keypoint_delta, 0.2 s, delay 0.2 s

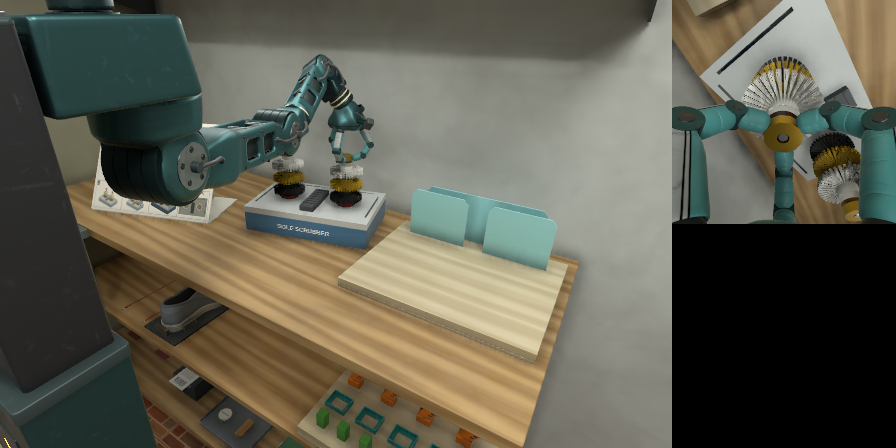R 28 360 1084, 0 100 0, -100 0 -9, 28, tips 0 -23 136, 18 11 135, -20 11 135. Base. Camera 1366, 0 45 89, 100 0 0

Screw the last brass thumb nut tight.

R501498501504501500495501498t500498500i501501500m499500500 B500500500
